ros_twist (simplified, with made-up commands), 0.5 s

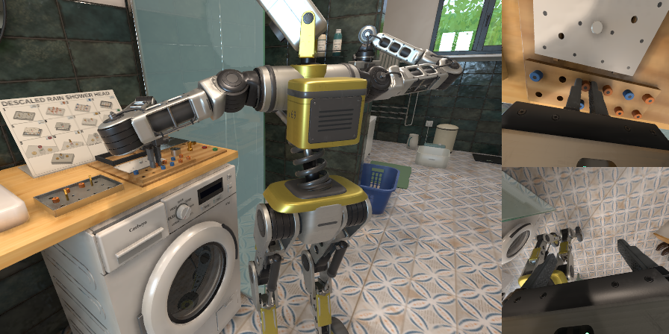R 241 -329 1130, 0 0 -100, 0 -100 0, 110. L 269 473 919, 0 0 -100, 65 -76 0, 14. Base. Camera -689 356 1257, 90 -23 -37, -25 -97 -2

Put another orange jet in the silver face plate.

right_twist: {linear: {x: 0.000, y: 0.000, z: 0.000}, angular: {x: 0.00, y: 0.00, z: 0.00}}
right_gripper: {position: 0.110}
left_twist: {linear: {x: -0.014, y: 0.023, z: 0.073}, angular: {x: 0.00, y: 0.00, z: 0.00}}
left_gripper: {position: 0.000}
cmd_vel: {linear: {x: 0.000, y: 0.000}, angular: {z: 0.000}}
